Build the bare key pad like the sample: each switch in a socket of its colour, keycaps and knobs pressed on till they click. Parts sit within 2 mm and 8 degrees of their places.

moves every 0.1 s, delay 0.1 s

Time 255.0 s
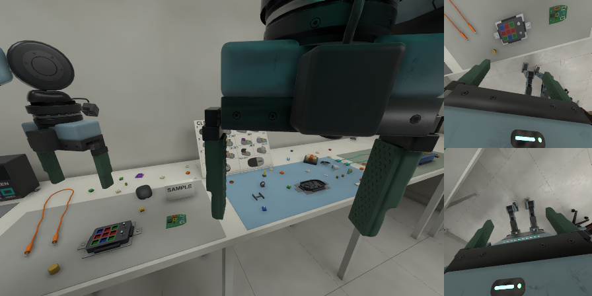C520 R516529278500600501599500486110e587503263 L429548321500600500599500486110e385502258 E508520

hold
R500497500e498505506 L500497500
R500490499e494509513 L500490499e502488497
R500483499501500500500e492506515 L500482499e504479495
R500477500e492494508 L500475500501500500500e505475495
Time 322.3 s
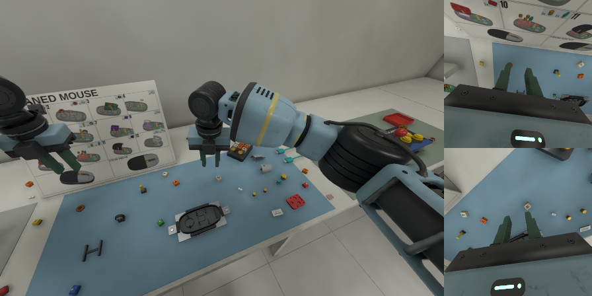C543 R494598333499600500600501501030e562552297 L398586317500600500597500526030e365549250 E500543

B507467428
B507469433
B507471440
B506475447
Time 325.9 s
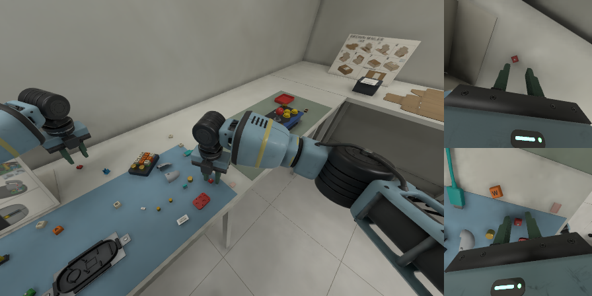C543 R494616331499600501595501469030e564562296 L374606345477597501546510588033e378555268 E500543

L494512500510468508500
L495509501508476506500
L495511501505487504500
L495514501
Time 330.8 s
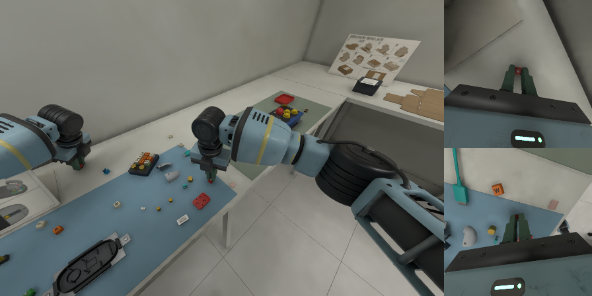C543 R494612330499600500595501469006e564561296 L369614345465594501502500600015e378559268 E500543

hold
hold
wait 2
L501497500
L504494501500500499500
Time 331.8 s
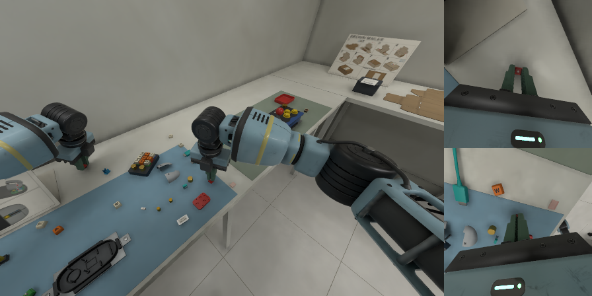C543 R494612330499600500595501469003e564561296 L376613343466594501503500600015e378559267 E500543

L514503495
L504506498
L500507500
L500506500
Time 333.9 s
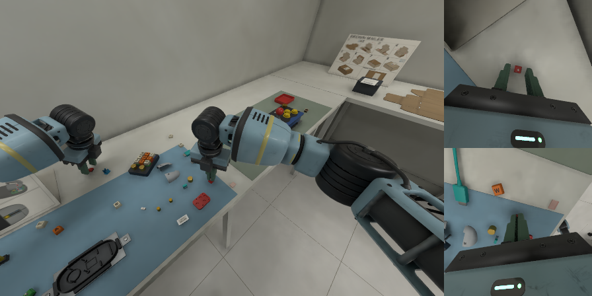C543 R494612330499600500595501469003e564561296 L382612341466594501502500600032e378560267 E500543

L504487500
L501493500
L500495501
L499493501
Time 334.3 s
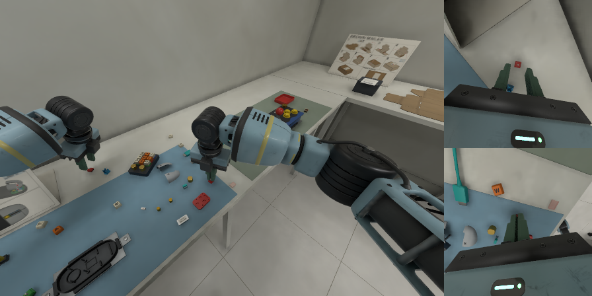C543 R494612330499600500595501469003e564561296 L384606341466594501502500600032e378558267 E500543

L499492501
L498492501
L498492502
L498492502499502500497
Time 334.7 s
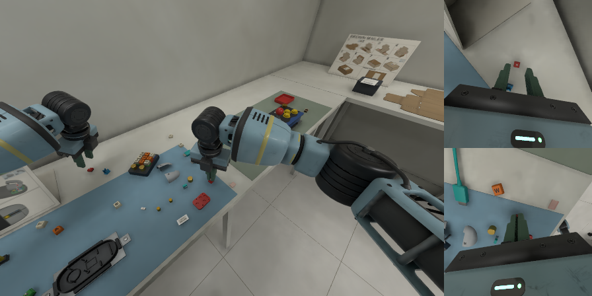C543 R494612330499600500595501469003e564561296 L383603341466594501502500600032e378557268 E500543

L497493503496515498497e498491500
L497494504493530496500
L496495504491536495500
L497496504491536494500
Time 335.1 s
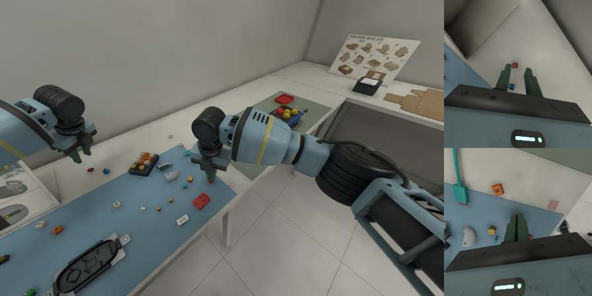C543 R494612330499600500595501469003e564561296 L382600343469595503525505597029e377554267 E500543

L497497505492536492500
L496498506492536491500
L497499504493536490500
L499499503493535489500
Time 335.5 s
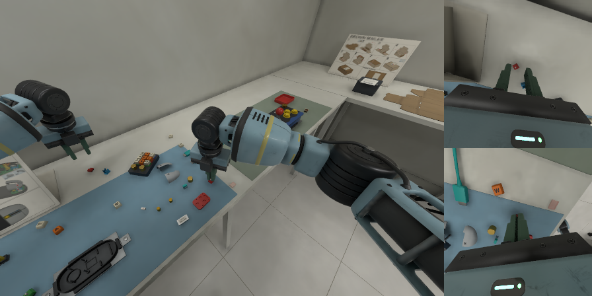C543 R494612330499600500595501469003e564561296 L381599345482598504572510568029e376553267 E500543

L499500502494530490500
L500500502496522492500
L500500501498512495500
L500500500
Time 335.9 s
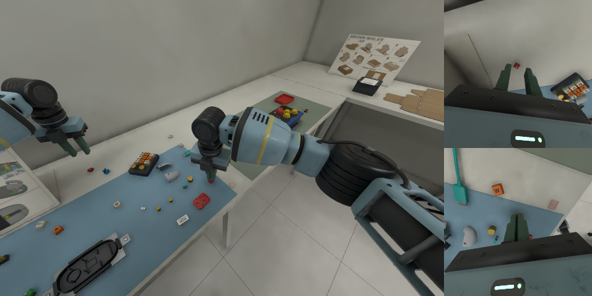C543 R494612330499600500595501469003e564561296 L380598346499600501596501530029e378553269 E500543

L500500500500501500500
hold
hold
L501515495500497500500e495502494
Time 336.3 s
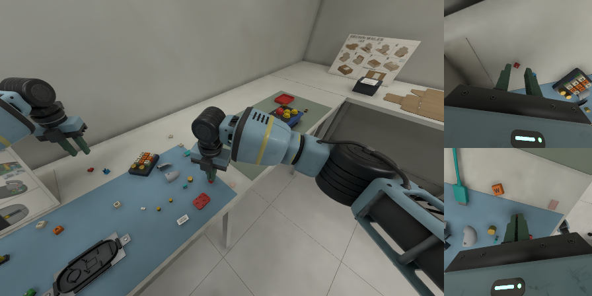C543 R494612330499600500595501469003e564561296 L380598346500600500597500526029e378553269 E500543

L503529491500494500500
L502534490500494500500
L502532493500495500500
L502527497500496500500
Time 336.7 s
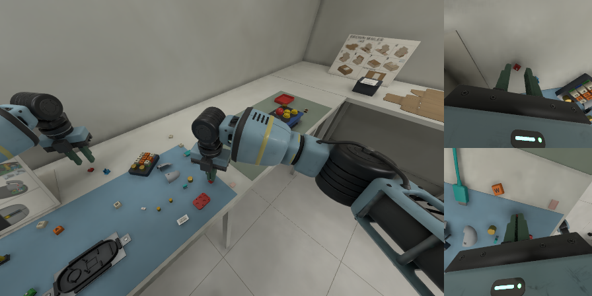C543 R494613330499600500595501469003e564561296 L381609343500600500595500532029e376556266 E500543

L501521499
L500511500500500500500
hold
hold
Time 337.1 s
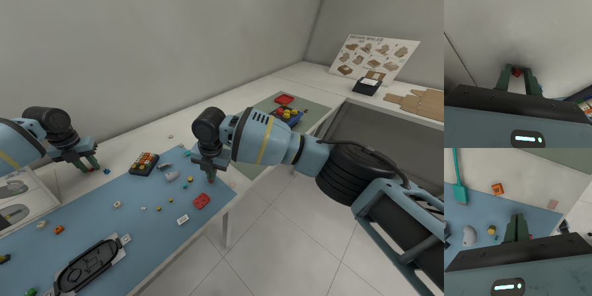C543 R494613331499600500595501469003e563561297 L381616343500600501594500535029e376560266 E500543

R499501501
hold
hold
L499498499500500500497
L499490499
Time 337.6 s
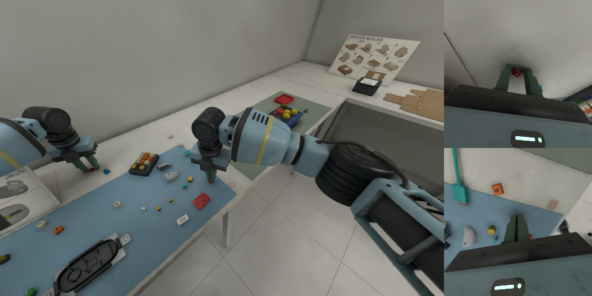C543 R493613331499600500595501469003e563561296 L381616342500600500594500535029e376560265 E500543

L500489500
hold
L500499500
L499500500500500501493
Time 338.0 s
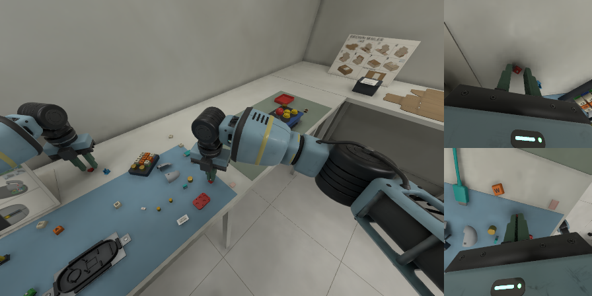C543 R494613330499600500595501469003e564561296 L382613342500600500594500535026e375559265 E500543

hold
L500500500500500500493
hold
L500500500500500500496
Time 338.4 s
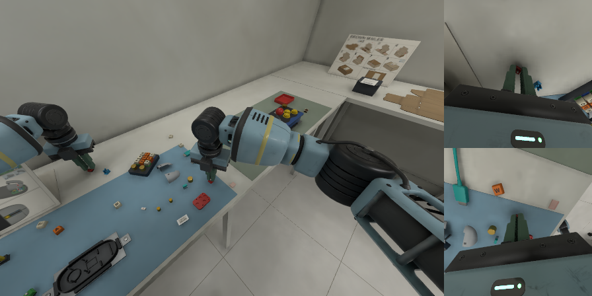C543 R494613330499600500595501469003e564561296 L381613342500600500594500535012e375558265 E500543

hold
L500500500500500500497
hold
hold
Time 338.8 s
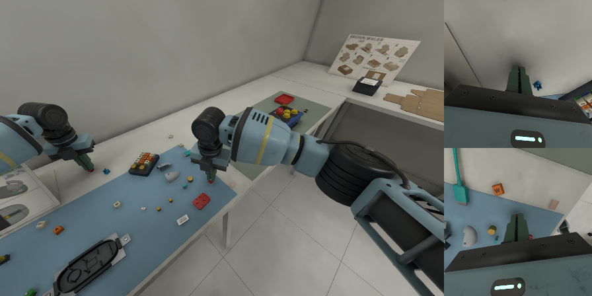C543 R494613330499600500595501469003e564561296 L381613342500600500594500535003e375558265 E500543

hold
R500495499 L501487500
R499490498 L503473500
R498485496 L513463498
R497483495500497500500 L525463494e499486503
R496481493501486500500 L540469492499497500500e501489503
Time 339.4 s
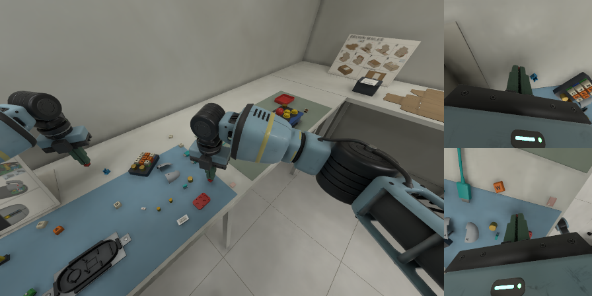C543 R493610330499600500595501469003e564560296 L383605342500600501594500535003e375555265 E500543

R495481490501474500500 L551478489499493499500e503494505
R493483487500468500500 L557483488500492499500
R491487485500467500500e496489501 L555485488500492500500
R491491484501467500500 L550486489499492500500
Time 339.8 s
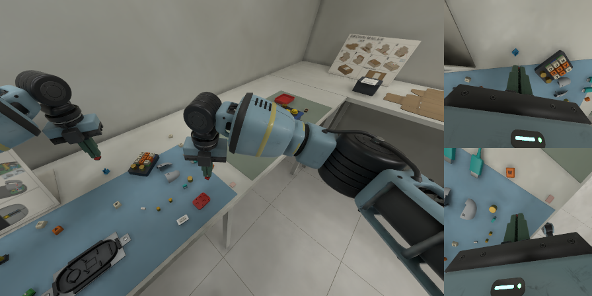C543 R491601326499600501600501496003e563555297 L401592338500600500591500541003e376552267 E500543

R492495486501468500500 L543488491499492499500
R494498489500474500500 L533492493500493499500
R495499492500480500500 L524494495500495499500
R498500495500489500500 L513497497500497500500
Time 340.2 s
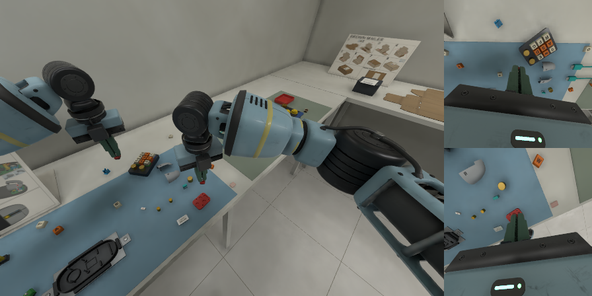C543 R487598319499600500589500547003e562553297 L423587333500600500585500553003e381551272 E500543

R499500498500496500500
R500500500
hold
hold
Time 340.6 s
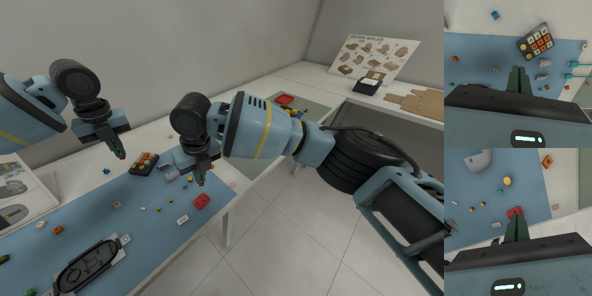C543 R487598318499600500583500556003e561553297 L426586332500600500583500555003e382551273 E500543

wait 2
B499501501
B498503501
B497505502
B496507503
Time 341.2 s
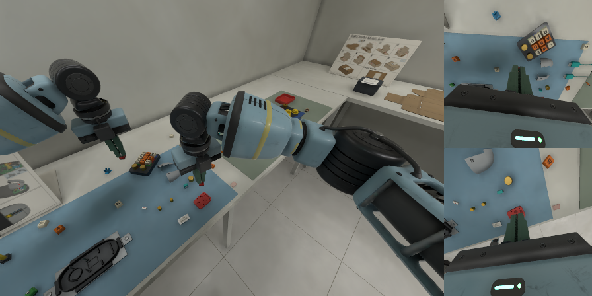C543 R487598318499600500583500555003e561553297 L426586332499600500583500555003e381551273 E500543

B495509504
B493511505
B492512506
B491514506
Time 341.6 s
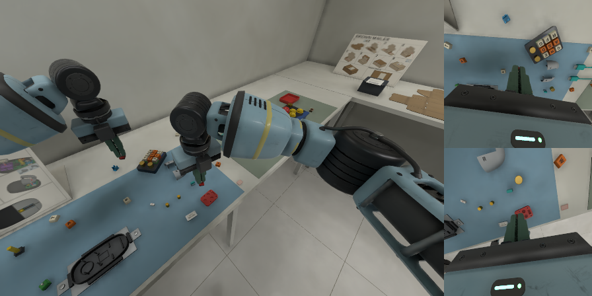C543 R487598318499600500583500555003e561553297 L426586332500600500583500555003e382551273 E500543

B490516507
B489518508
B488519509
B487521509
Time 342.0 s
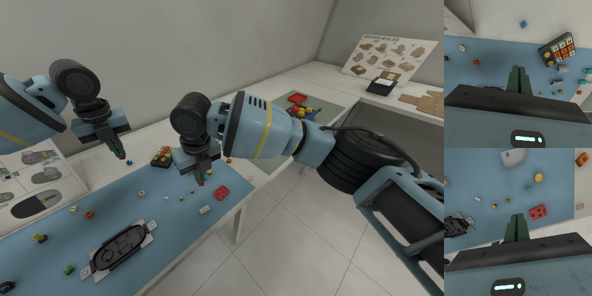C543 R487598318499600500583500555003e563553298 L426586332500600500583500555003e383551274 E500543

B486523510
B484524511
B483526512
B483527512
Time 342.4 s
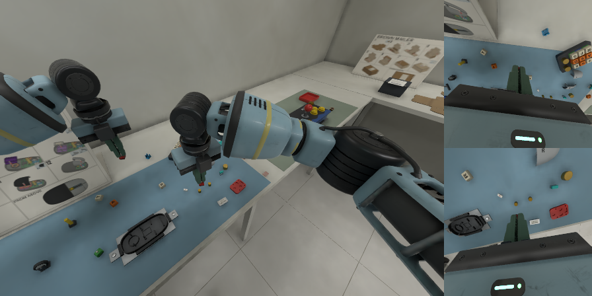C543 R487598318499600500583500555003e563553298 L426586332500600500583500555003e384551274 E500543

B482529512
B481530513
B480531514
B479532515
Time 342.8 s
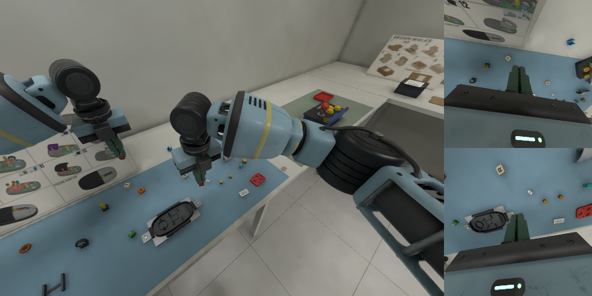C543 R487598318499600500583500555003e564553298 L426586332500600500583500555003e384551275 E500543

B479533515
B478534515
L500500500 B477536516
B477537517
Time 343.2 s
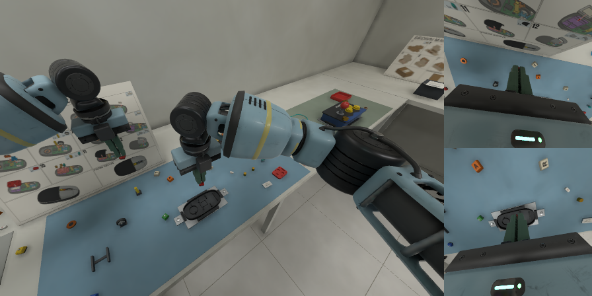C543 R487598318499600500583500555003e564553298 L426586332500600500583500555003e384551275 E500543

B476537517
B476537517
B476538517
B475539517
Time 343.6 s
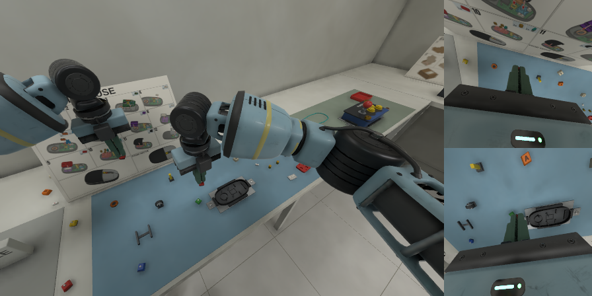C543 R487598318499600500583500555003e564553298 L426586332500600500583500555003e384551275 E500543

B474540517
B474540518
B475539518
B475539518
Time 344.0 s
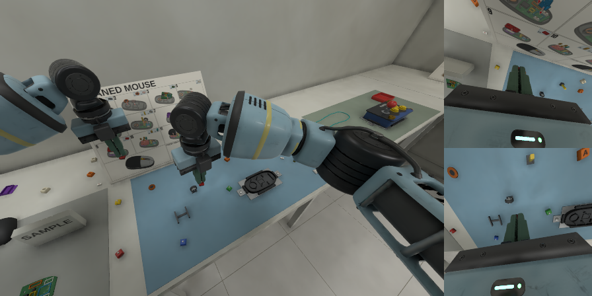C543 R487598318500600500583500555003e564553298 L426586332500600500583500555003e385551275 E500543

B475540518
B474540518
B474540518
B474539518
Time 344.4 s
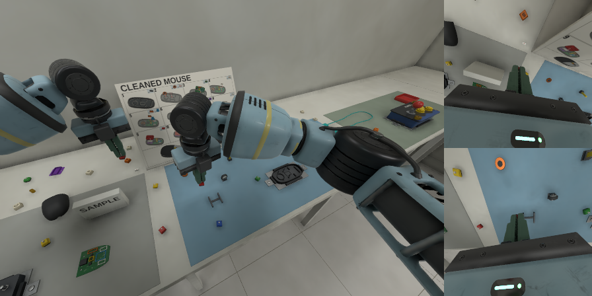C543 R487598318500600500583500555003e564553298 L426586332500600500583500555003e385551275 E500543

B475539517
B476539517
B476538517
B475538517
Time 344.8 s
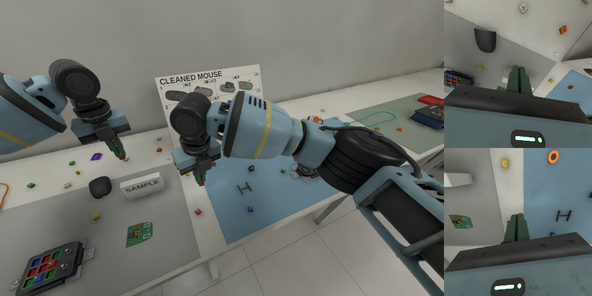C543 R487598318499600500583500555003e561553297 L426586332500600500583500555003e382551273 E500543

B476537517
B477536516
B477535516
B478534515
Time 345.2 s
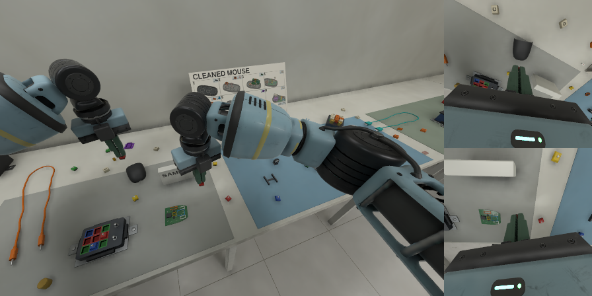C543 R487598318500600500583500555003e564553298 L426586332500600500583500555003e384551275 E500543

B479533515
B480532514
B480531514
B481530514
